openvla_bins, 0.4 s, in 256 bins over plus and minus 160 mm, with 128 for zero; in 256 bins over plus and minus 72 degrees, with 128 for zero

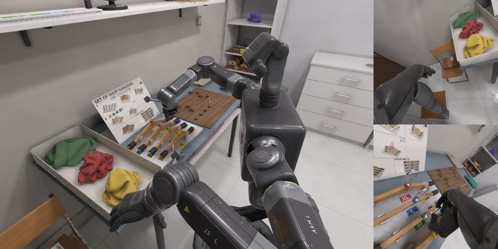R -107 -31 1166, -1 82 57, 7 -57 82, 9, tips 18 30 106, 17 65 108, 6 44 74, -10 40 66, -21 39 60. L -120 254 535, 0 82 57, 98 10 -15, 96, tips 15 12 123, 21 -106 124, 4 -106 125, -13 -107 122, -28 -104 102. Base. Camera 806, 0 -82 -57

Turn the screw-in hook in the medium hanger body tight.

128 111 118 128 83 97 25 127 127 128 128 128 128 128 128 128 128 128 128 128 128 128 129 127 128 128 128 128 255 128 128 128 128 128 128 128 128 128 128 128 128 128 128 128 128 128 128
